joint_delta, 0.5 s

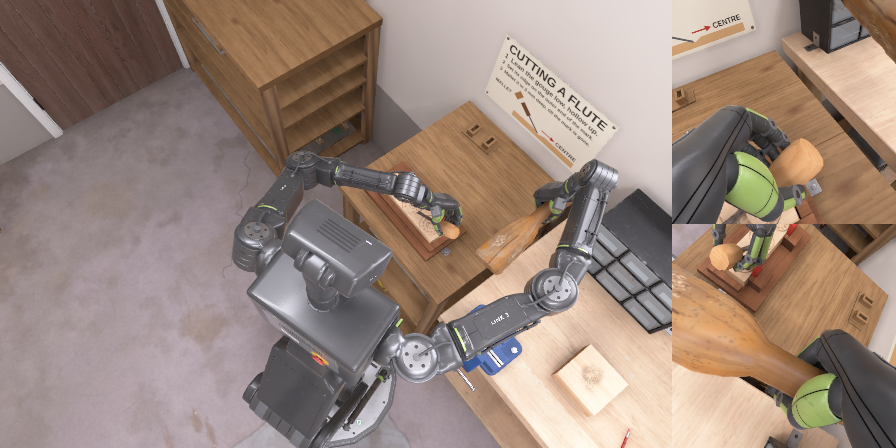R joints 98 33 -90 45 106 -94 -59, 586 -312 1093, -18 -36 -92, 25 88 -39, 0, tips 15 46 121, 22 48 125, 4 42 121, -12 47 122, -27 47 109. L joints 65 19 -74 98 53 -60 61, 471 -101 980, -21 -38 -90, -91 42 3, 32, tips 17 -21 124, 22 -69 125, 4 -67 125, -13 -64 122, -27 -65 109. Torso joints 479. Base. Camera -173 -203 2278, 33 26 -91, 59 -81 -2

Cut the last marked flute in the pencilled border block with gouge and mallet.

R501492500481505487494500t510533480i495462473m501494496l501500500 L500498499503497497505485t504462486i498521493m501511496r500502500l500499500
